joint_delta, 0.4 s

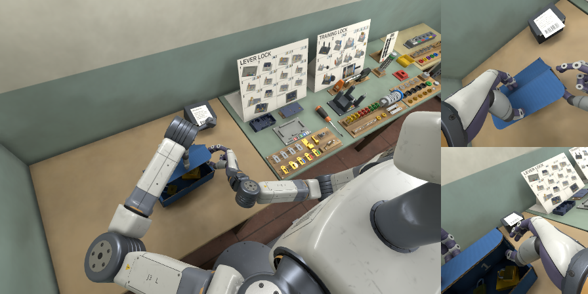R joints 9 13 -60 107 -54 -79 141, 497 -14 135, 78 39 -49, 50 -86 12, 30, tips 16 24 124, 25 70 125, 6 69 125, -10 42 59, -21 39 53. L joints 56 31 -61 106 48 -97 58, 512 102 196, -32 1 -95, -95 4 32, 53, tips 15 -13 124, 24 -81 125, 7 -81 126, -10 -40 66, -22 -39 60. Torso joints 794. Base. Camera 170 309 934, 35 -40 -84, -61 -78 12

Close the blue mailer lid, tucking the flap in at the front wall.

R532609497598681562360502t500499500i499501500m500502500r499499505l500500504 L500500500499502499500499t501500500i500500500m499502500r500500500l500500500 B500500500
